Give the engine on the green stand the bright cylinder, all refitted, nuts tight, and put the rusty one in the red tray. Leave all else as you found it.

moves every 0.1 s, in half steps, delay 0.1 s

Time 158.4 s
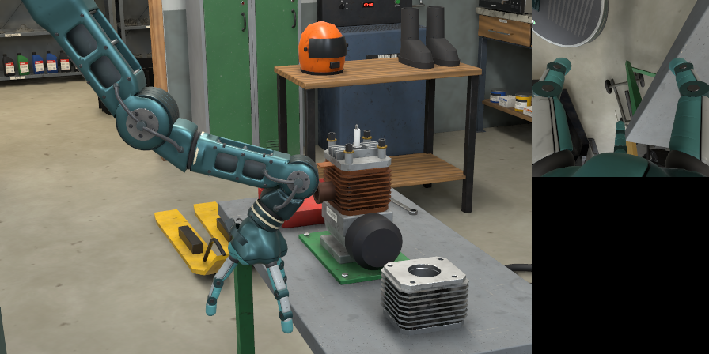C517 R491653564500600500600500504148t500416653i573542653m427542653e448570568

hold
R500494500e500494500
R500480500e500480500
R500466500e500466500
R498460501e500460500
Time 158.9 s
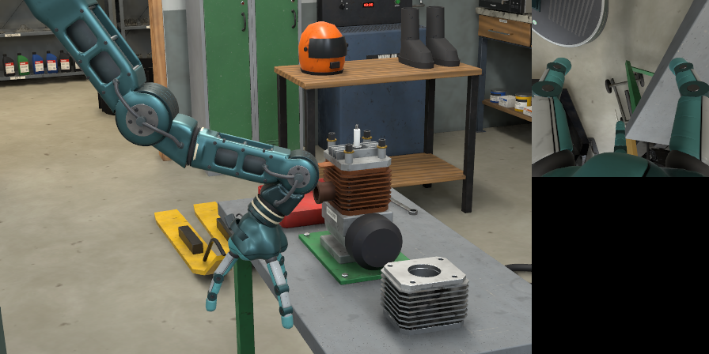C517 R492650564500600500600500504148t500416653i573542653m427542653e448568568

R498464501e500460500
R500478500e502474499
hold
hold
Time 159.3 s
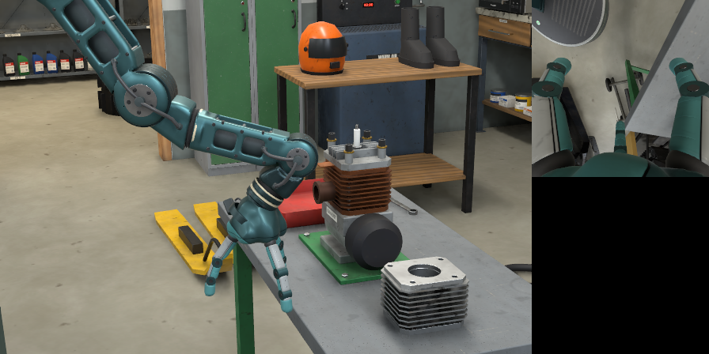C517 R491644564500600500600500504148t500416653i573542653m427542653e448561568

hold
hold
hold
R501498486498518497500t500505500i495497500m505497500
R504496472495538496500t500511500i491495500m509495500
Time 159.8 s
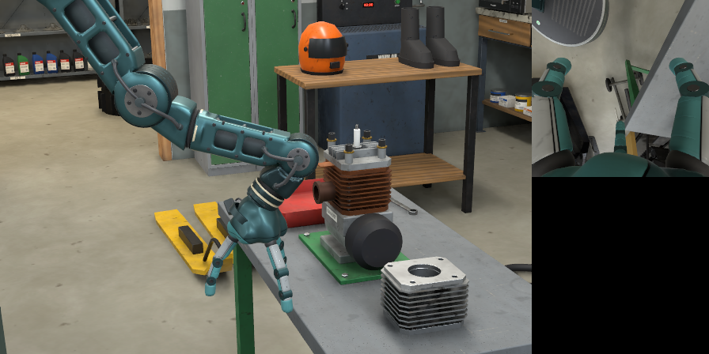C517 R491644564500600500600500504148t500416653i573542653m427542653e448561568

R505494465494548494500t500511500i490494500m510494500
R507492461496552493500t500509500i491495500m509495500
R505492460496552493500t500506500i491495500m509495500
R504488463494552494500t500505500i491495500m509495500
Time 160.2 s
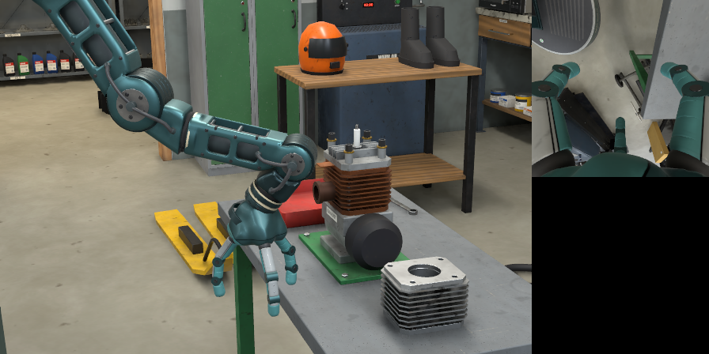C517 R493643557504600496595495471126t500429653i561535653m439535653e446562564

R502486464494552494500t500505500i491495500m509495500
R503484461496552493500t500507500i491495500m509495500
R502482460497552495500t500508500i490494500m510494500
R499478459495552496500t500508500i490494500m510494500
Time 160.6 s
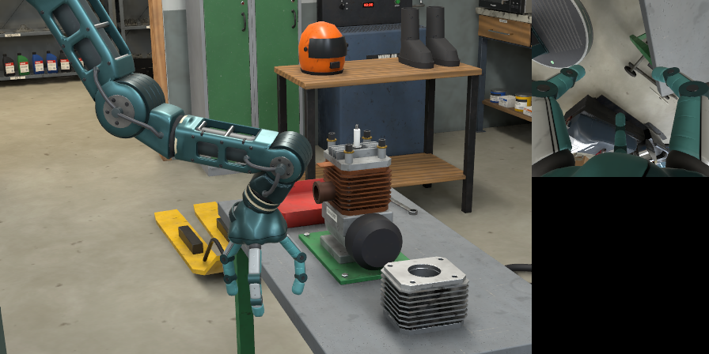C517 R493640548506599490576489436104t500436653i550529653m450529653e443563560

R497476460496552498500t500508500i490494500m510494500
R498474462498554497500t500508500i490494500m510494500
R497472460498554497500t500508500i489494500m511494500
R495470459496552498500t500509500i489494500m511494500
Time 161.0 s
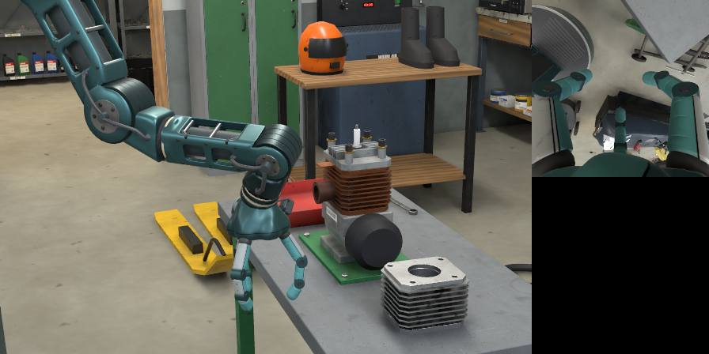C517 R493635539503599486544486411078t500447653i538522653m462522653e439564557

R495468459496552498500t500512500i489494500m511494500
R493466460498552497500t500512500i489493500m511493500
R493466460499552498500t500513499i489494499m511494499
R493464460499552498500t500513499i494497499m506497499
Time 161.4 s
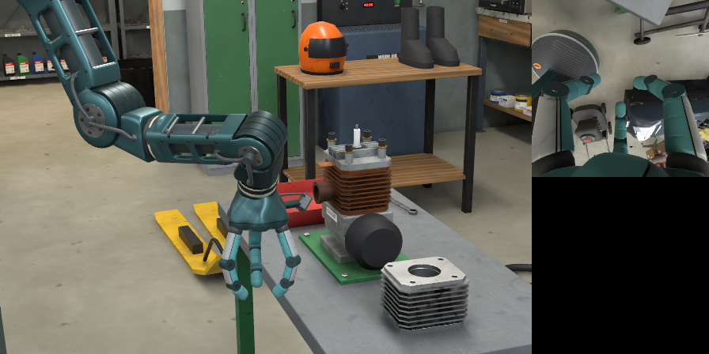C517 R492628530499599484505484401049t500460653i525514653m475514653e435565554

R493462460498552497500t500513500i496498500m504498500
R492462458498554497500t500511500i498499500m502499500
R490462459501554497500t500508497i486492494m514492494
R490462459501552497500t500501500i499500500m501500500
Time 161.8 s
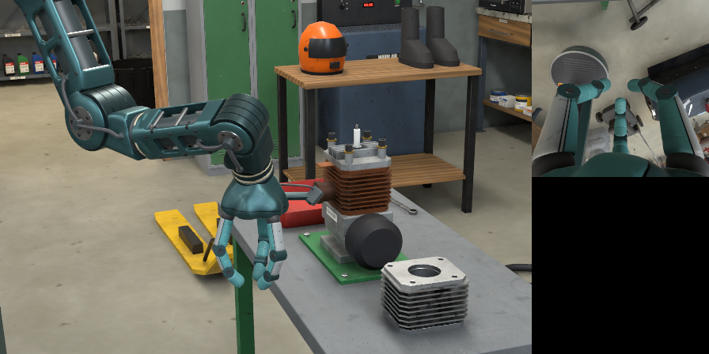C517 R490619521495599484466484408028t500476653i518511653m482511653e433566551

R490462459501552497500t500506498i494496497m506496497
R490460459500552496500t500515494i486492491m514492491
R490460459498552497500t500499501i502501501m498501501
R490460459500554496500i510506505m490506505
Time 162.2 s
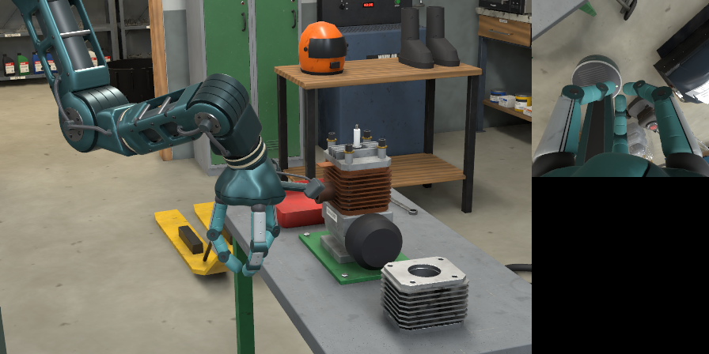C517 R488611512492599488432486428005t500486649i508505648m492505648e431565548

R488460460500552496500t500492504
R488458460501552497500
R488458460500552496500
R488460460501552495500
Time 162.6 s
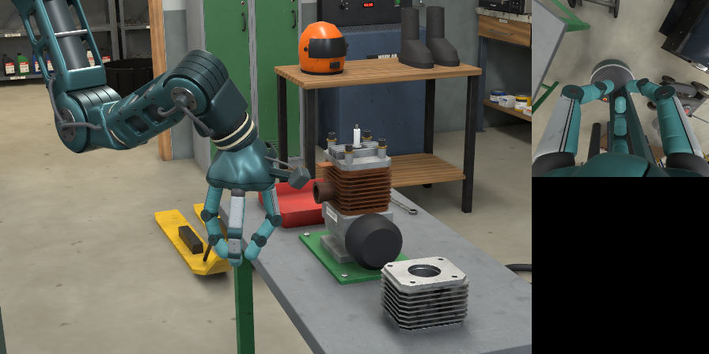C517 R485602503491599492409488461024t500480652i517510652m483510653e431565545

R486460460501554495500
R487458461501552495500
R488460460501552495500
R486460460500552496500
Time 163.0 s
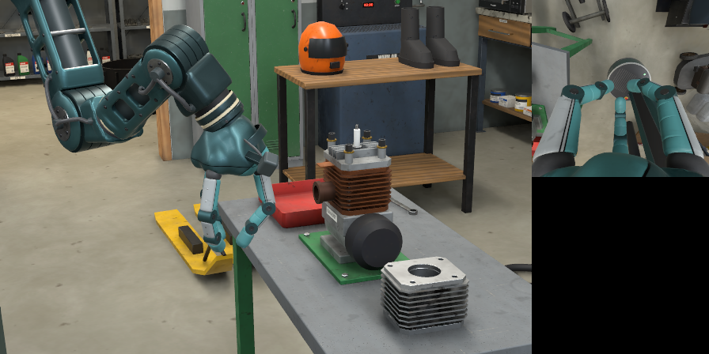C517 R483593495493600497400493500025t500480652i518510653m482510653e430563541

R486458460499552494500
R488460463500552493500
R487464466500548493500
R490468471500538496500
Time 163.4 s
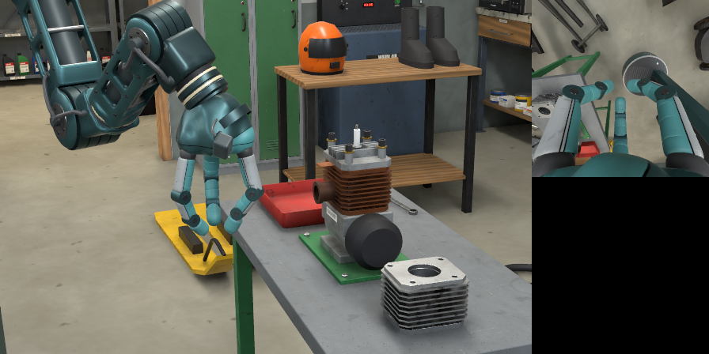C517 R480584486497600500408498540025t500480652i518510653m482510653e431561537

R494482482501522497500
hold
hold
hold
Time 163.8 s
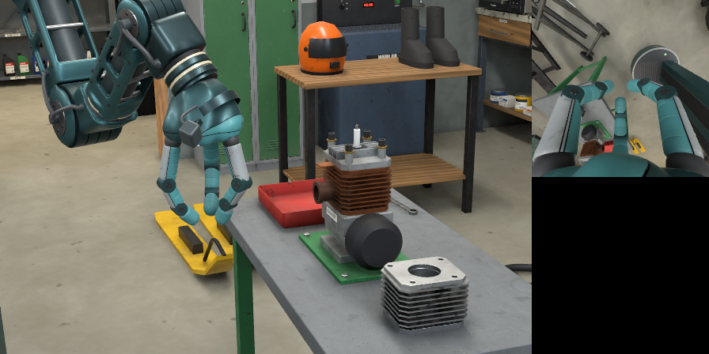C517 R478579482500600500417500556025t500480652i518510653m482510653e431560535

hold
hold
B499500505
B498500513
B496500523
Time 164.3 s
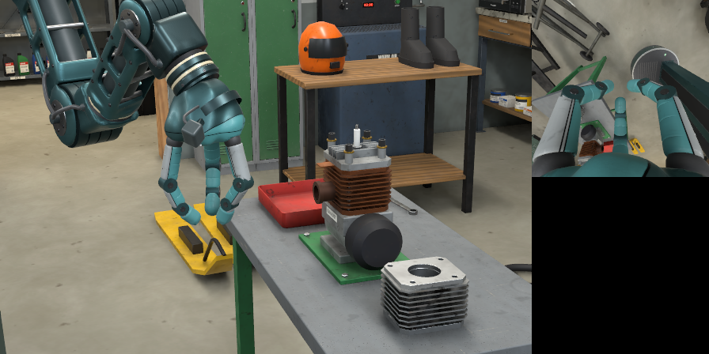C517 R479580483500600500417500555025t500480652i518510653m482510653e431560535

R499498503 B494500532
B493500541
B492500549
R501500502 B491499557
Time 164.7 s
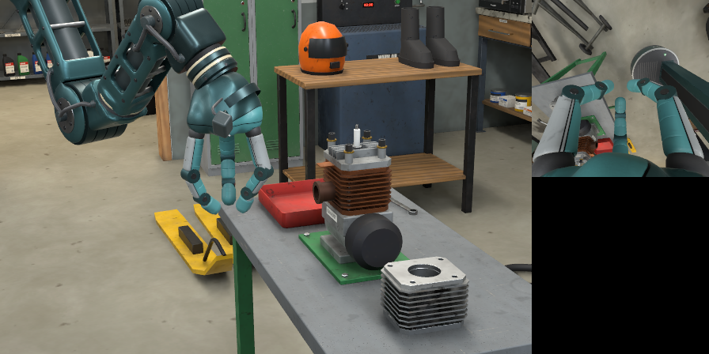C517 R485579493500600500411500546025t500480652i518510653m482510653e432560539

B489499563
B488499567
B488499571
B487499575
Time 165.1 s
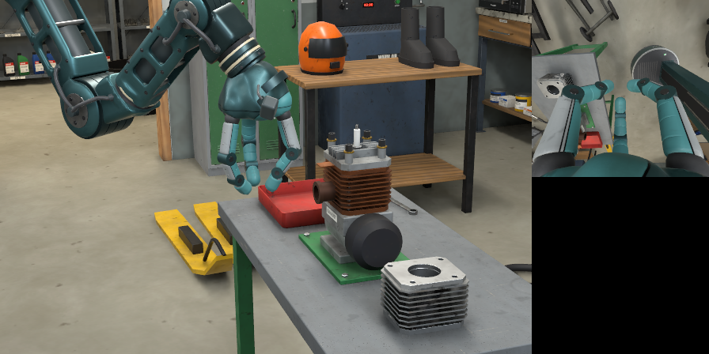C517 R494579514500600500404500527025t500480652i518510653m482510653e433560548

B486499578
B486499580
R500500500 B487499581
B487499579
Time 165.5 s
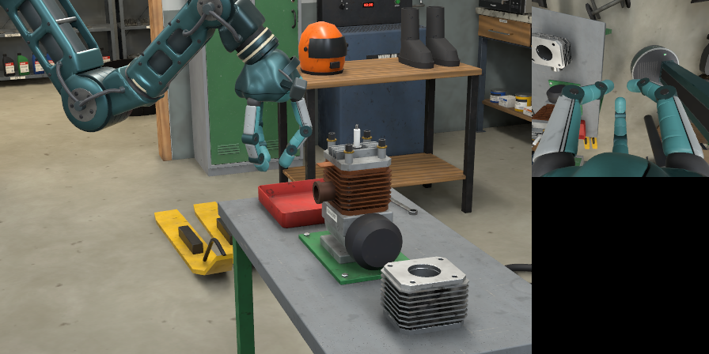C517 R498579541500600500400500504025t500480652i518510653m482510653e431560560

B487499576
B487499574
B488499569
B489499564
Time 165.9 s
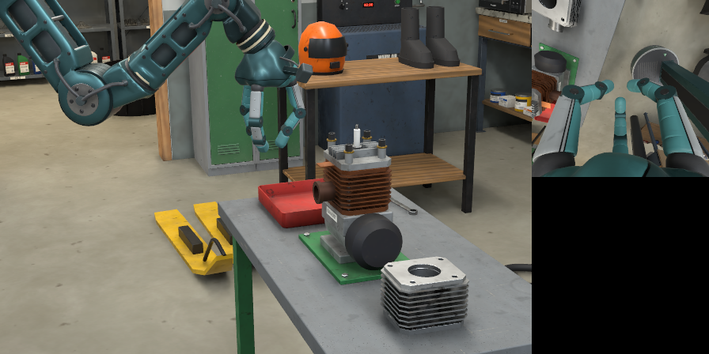C517 R496579568500600500402500480025t500480652i518510653m482510653e426560570

B490499558
B491499551
B492499544
B494499535
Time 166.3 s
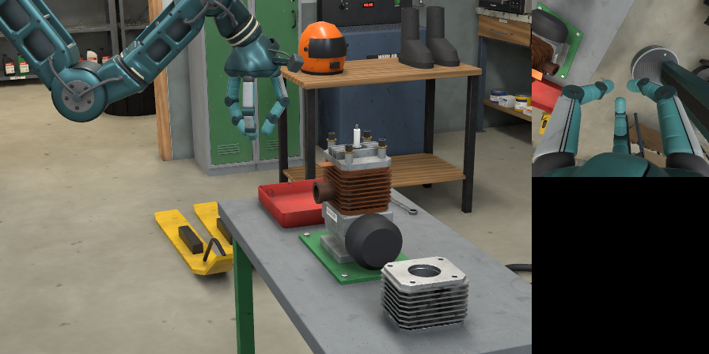C517 R491579586500600500407500464025t500480652i518510653m482510653e421560577

R501500497 B496500526
B497500517
R502500499 B499500509
B504500502
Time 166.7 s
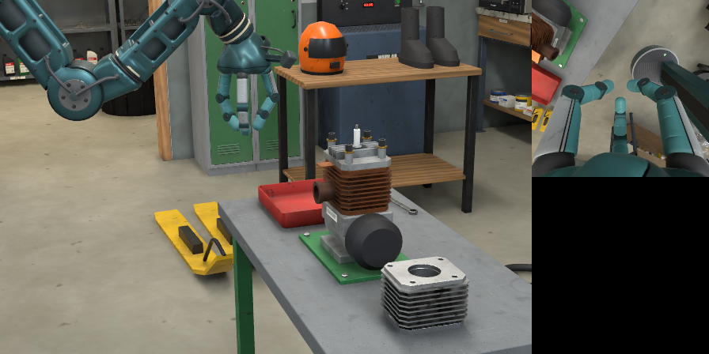C517 R487579593500600500410500457025t500480652i518510653m482510653e418560580

B513500498
B524500495
B535499494
B545499492
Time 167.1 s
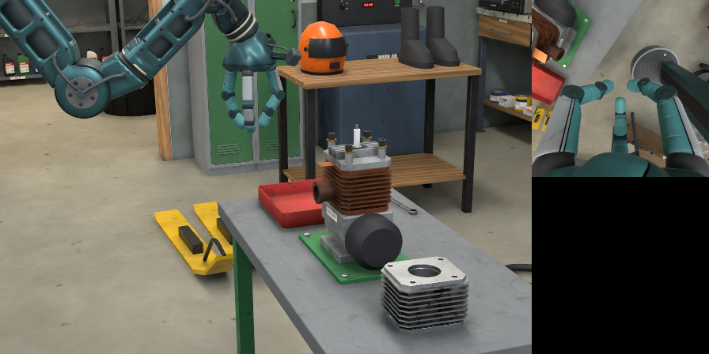C517 R491579597500600501409500458025t500480652i518510653m482510653e421560584

B553499492
B559499491
B563499490
B565499489
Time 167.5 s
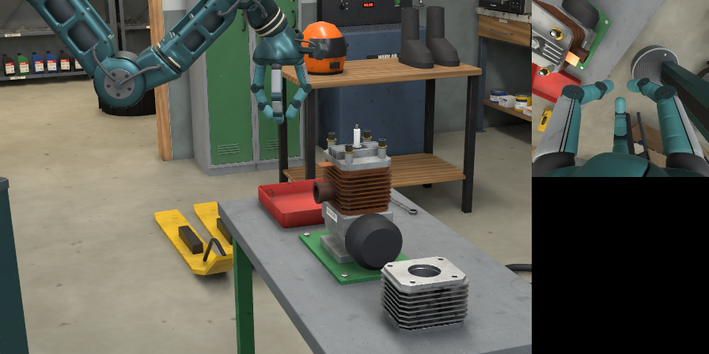C517 R504579615500600500408500461025t500480652i518510653m482510653e433560602

R500500500 B564499488
B562499488
B559499489
B553500490
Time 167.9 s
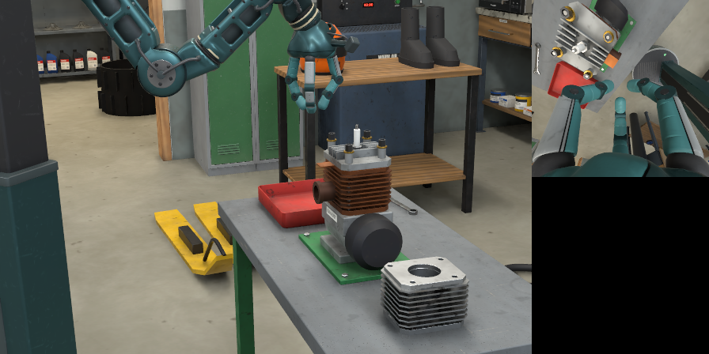C517 R520579635500600500406500465025t500480652i518510653m482510653e448560624

B545500492
B535500493
B525500494
B514500497
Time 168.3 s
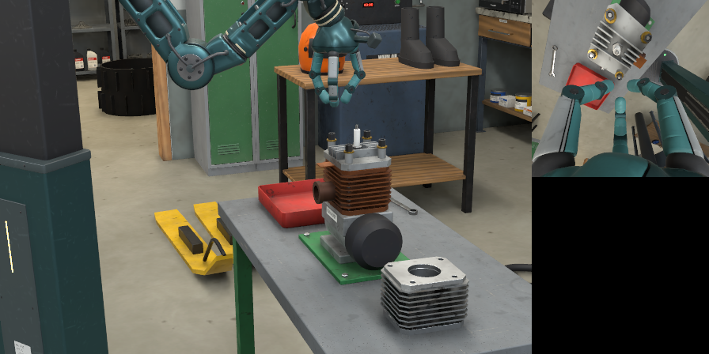C517 R532580647499600500406499467025t500480652i518510653m482510653e460560639

hold
hold
hold
hold
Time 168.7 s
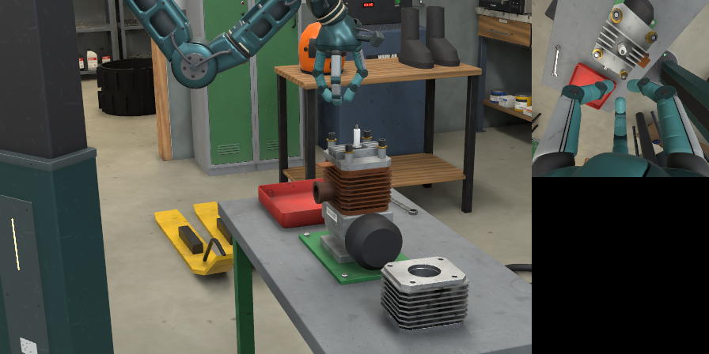C517 R532579648500600500406500467025t500480652i518510653m482510653e462560642

hold
hold
hold
hold
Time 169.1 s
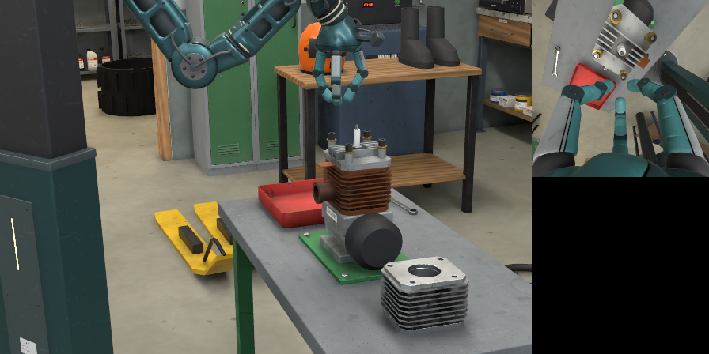C517 R533580648500600500406500467025t500480652i518510653m482510653e462560642

hold
R496514500500486500500t500501500i499499500m501499500
R494530501500472500500
R492536502500468500500
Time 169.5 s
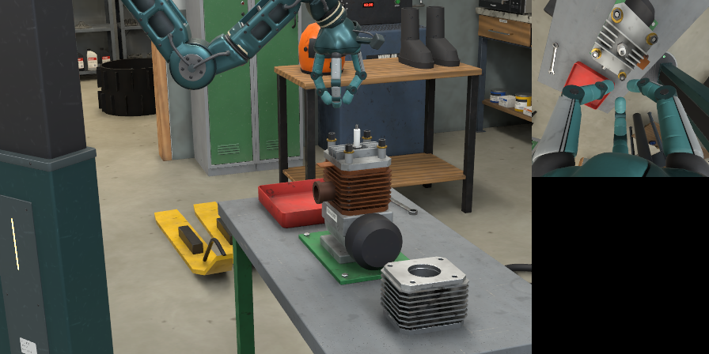C517 R532582648500600500408500460024t500480652i517510653m483510653e461560642

R490536503500466500500
R491536501500466500500
R490538499500466500500
R491536501500472500500
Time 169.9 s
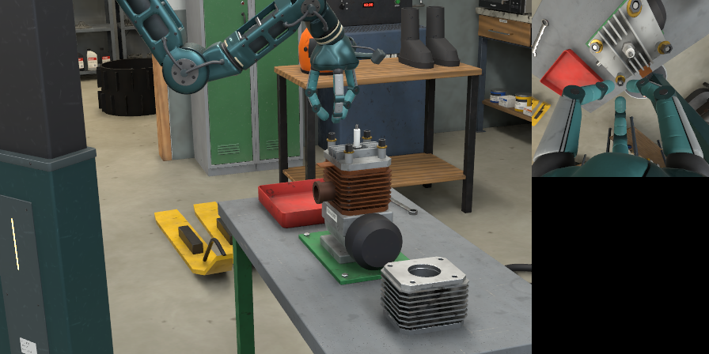C517 R530590648500600500421500438022t500481652i517510653m483510653e458562640

R494534501502478499500
R498532501502488499500
R500530500
R500518500
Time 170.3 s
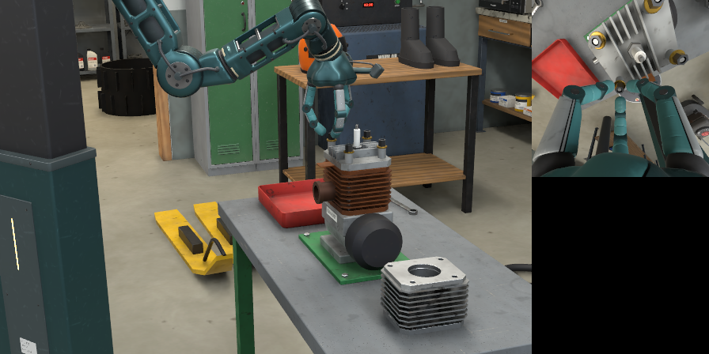C517 R529597648500600500431500428022t500481652i517510653m483510653e456563640

hold
hold
Rt500503500i497498500m503498500
Rt500505500i495497500m505497500
R501500502t500505500
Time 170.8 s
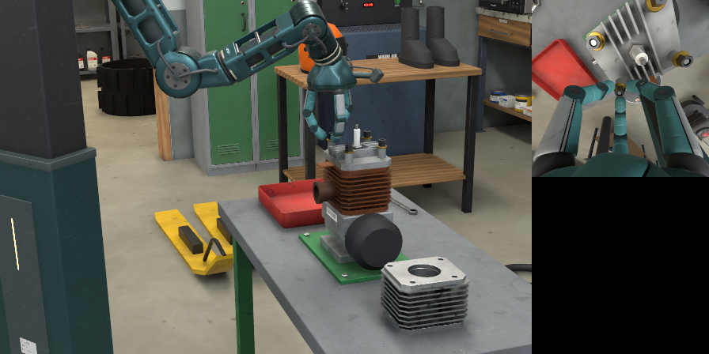C517 R529599648500600500430500428019t500482652i515509653m485509653e455564640

R501500502500496500500t500505500i495497500m505497500
R500500500500474500500t500505500i495497500m505497500
R499500498500450500500t500500499i497498500m501500500
R500500500500438500500t500505497i494496496m507496496
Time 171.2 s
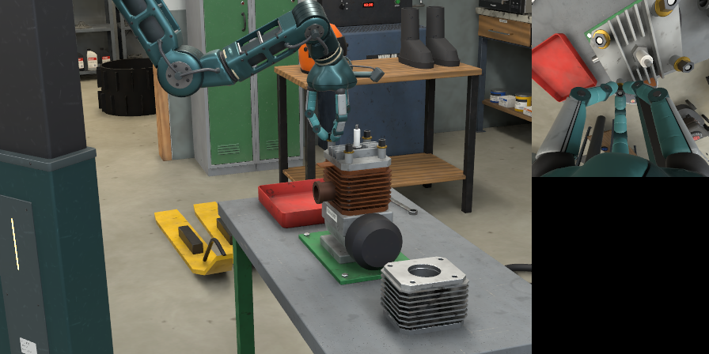C517 R529599649500600500441500419010t500487653i511506654m488507654e456563639

R500500500500436500500
R500500500500438500500t500502500i498499499m502499499
R500500500500450500500t500499501i501501501m499501501
R500500500500510500500t500499501i502501501m498501501
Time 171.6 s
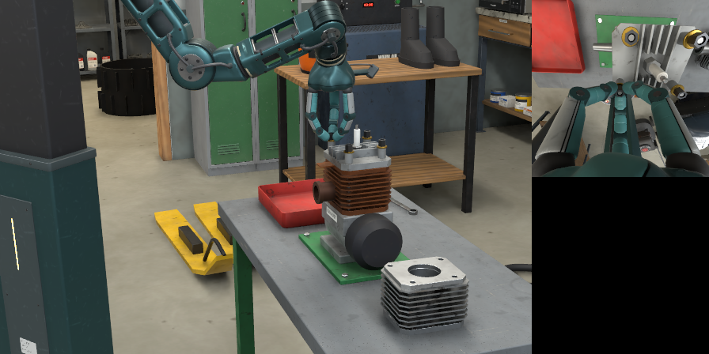C517 R529599649500600500484500401011t500486653i511506653m488507653e462560638

R500500500500574500500t500498500i502501500m498501500
R498500501500602500500t500497500i503502500m498501500
R498500501500608500500t500503499i495497499m506497499
R498500501500608500500t500502499m507496499
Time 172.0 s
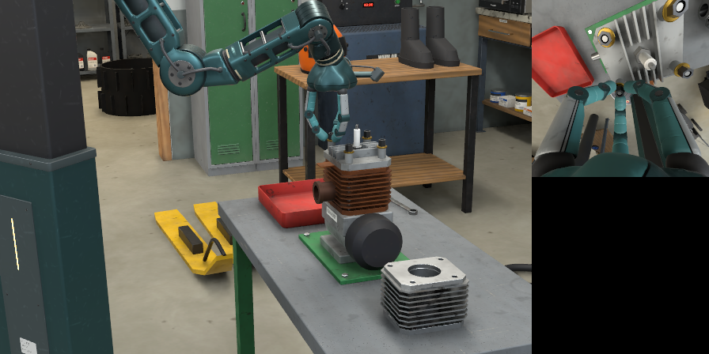C517 R529599648500600500436500423016t500483653i513508653m486508654e457563639

R500500500500602500500i494496499m505497499
R501500502499564498500t500505498i495497497m507496496
R503500501499514498500t500510495i491495493m512493492
R503500501500458500500t500513494i485491490m517490489
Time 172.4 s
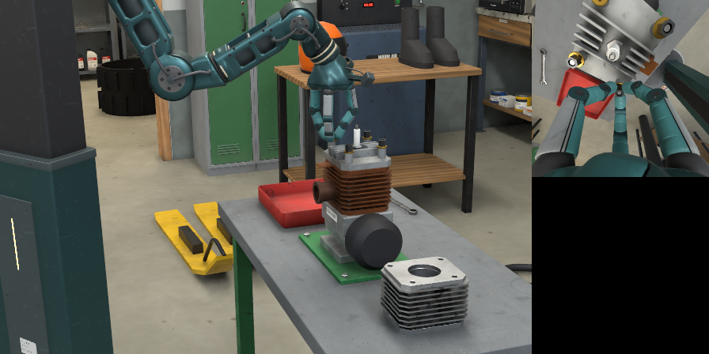C517 R529599649500600500404500471010t500486653i510506653m489506654e451566643

R500498500500414500500i485491490m517490489
R500498500500394500500
R502498499500390500500t500509496i489493493m513493492
R500498500503390501500t500503499i496498498m504497498
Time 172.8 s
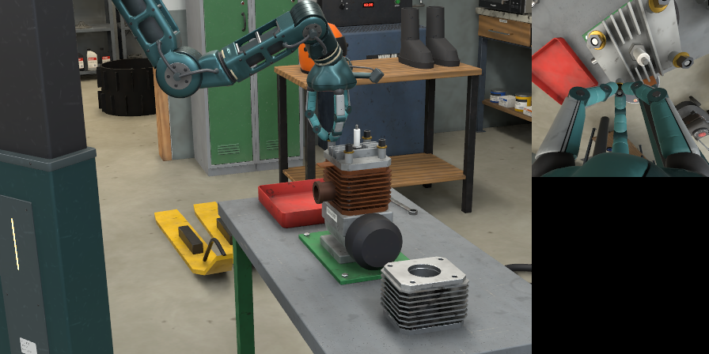C517 R529599649500600499440499420008t500487652i510506652m490506653e455564640

R500498500503406501500t500499500i501500500m499500500
R500498500500484500500t500499500m499501500
R500500500500564500500t500498500i501501500m499501500
R498500501500602500500t500498500i502501500m499501500
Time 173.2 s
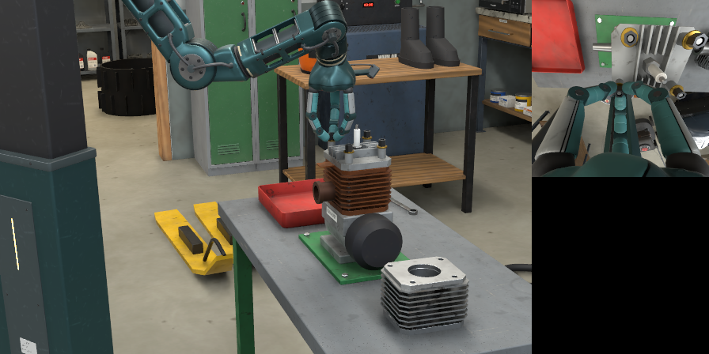C517 R529599648500600500472500404012t500485653i511506653m487507654e462560638

R497498502500610500500t500501500i497498500m503498499
R498500501500608500500t500501500i495497500
R501502502499600498500t500502499i498499499m504498498
R501500502499562498500t500506497i494496495m508495495
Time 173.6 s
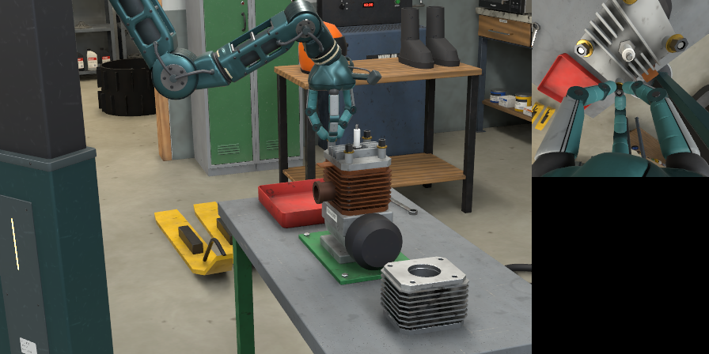C517 R529599648499600500411500454012t500484653i510506654m488507654e453565641

R501500502500516500500t500510495i488493492m514492492
R500500500500458500500i487492492m515492492
R500498500500414500500t500507497i490494494m512493493
R502498499500394500500i489494493
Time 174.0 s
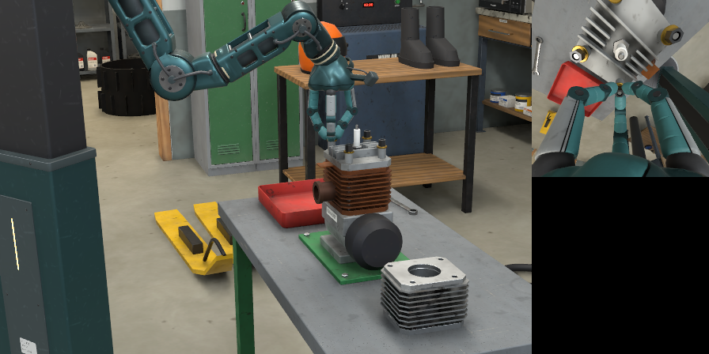C517 R529599649500600500413500450008t500486652i510506652m490506653e452565642

R502498499500390500500t500506497i491495495m510495495
R500498500500392500500t500502499i497498498m503498498
R500498500502406499500t500499500i501500500m499500500
R500498500502482499500t500499500i501501500
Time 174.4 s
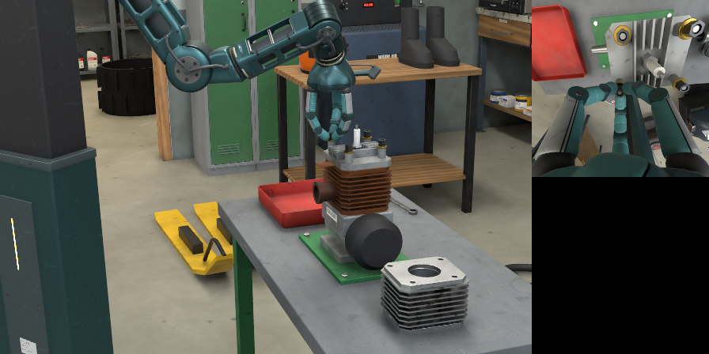C517 R529599649500600500476500403010t500486652i511506652m489506653e460561638

R500500500500564500500t500498500i501501500m499501500
R498500501498602501500t500498500i502501500m499501500
R498500501500610500500t500499500i498499500m502499499
R498500501500608500500i496497500m502499499
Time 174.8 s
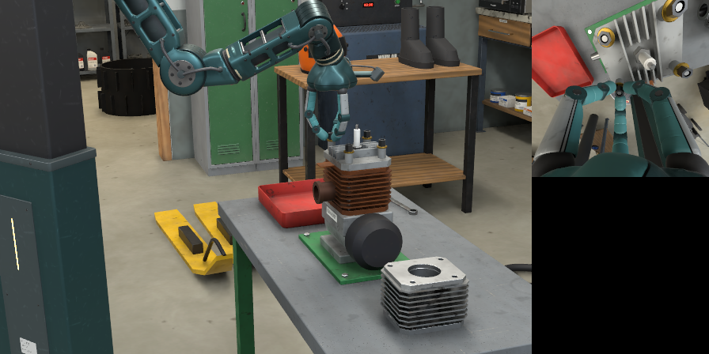C517 R529599648500600500436499423014t500483652i512507653m487508653e457563639

R501500502500600500500
R501500502501564497500t500503499i497498497m505497497
R501500502501516497500t500507497i492495494m511494494
R501500502500458500500t500511495i486492490m516491491
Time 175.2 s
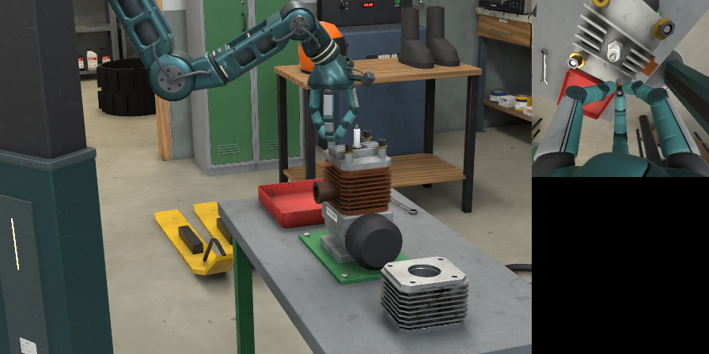C517 R529599648501600500404501471011t500485652i510506652m488507652e451566642

R500498500498412501500m515491491
R500498500500394500500
R502498499500390500500t500506497i490494494m511494494
R500498500500390500500t500502499i496498498m504498498
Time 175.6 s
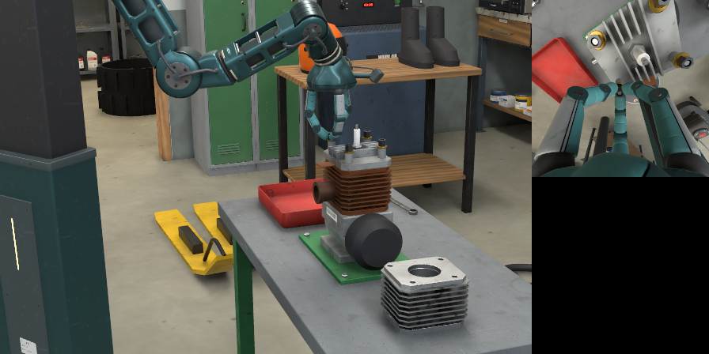C517 R529599649500600500440500420008t500487651i510506652m489506652e455564640

R500498500500406500500t500499500i501500500m499500500
R500498500501484502500t500499500i501501500m499501500
R500500500501566502500t500498500i501501500m499501500
R498500501500602500500t500498500i502501500
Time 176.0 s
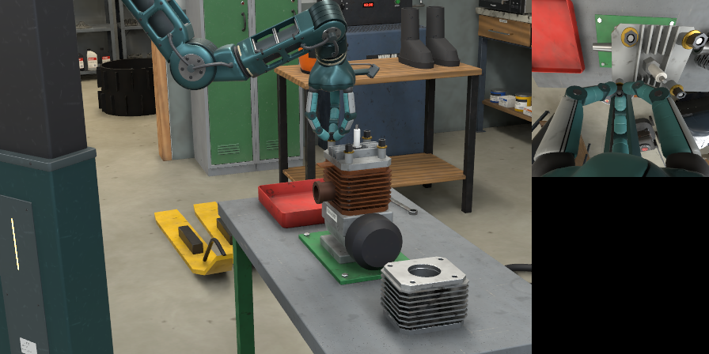C517 R529599649500600500471500404012t500485651i511506652m487507652e462560638

R498500501499608498500t500498501i498499500
R498500501499608498500t500498501i496498500
R501500502502600499500
R501500502502562499500t500502499i497498498m504498498
